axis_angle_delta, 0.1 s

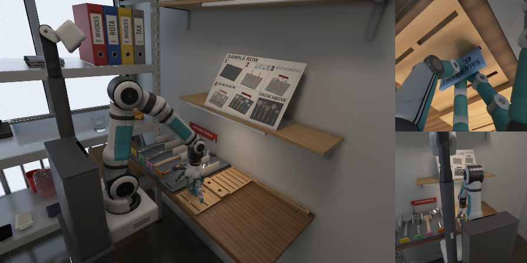R 403 -52 33, 0 0 -100, 100 0 0, 2, tips 0 -9 146, 98 -32 141, 6 7 148, -6 7 147, -100 -33 140. Base. Camera -200 -707 748, 62 67 -41, 75 -66 6

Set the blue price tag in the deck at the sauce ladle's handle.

position: -0.4 0.5 2.0; gripper: 0.0; thumb: 0.0 1.2 -0.7; index: -0.4 0.1 0.3; middle: -0.9 -1.2 -0.9; ring: 0.9 -1.1 -0.9; little: 0.0 0.0 0.0
base: 0.0 0.0 0.0
